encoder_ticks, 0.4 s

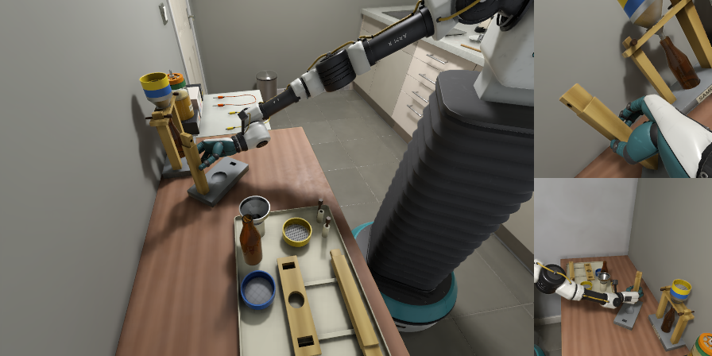R joints 5 57 25 -149 -23 -63, 382 -793 142, 97 -12 -20, -12 -99 1, 26, tips 17 26 124, 24 67 125, 5 67 125, -10 43 55, -22 42 51. Torso joints 434. Base. Camera 816 -357 619, -66 -30 -69, -39 92 -3
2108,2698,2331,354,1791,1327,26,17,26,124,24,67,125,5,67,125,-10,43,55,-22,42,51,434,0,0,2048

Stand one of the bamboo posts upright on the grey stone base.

2109,2698,2330,352,1790,1327,43,18,14,125,24,78,126,7,78,126,-10,42,57,-22,41,52,435,0,0,2048
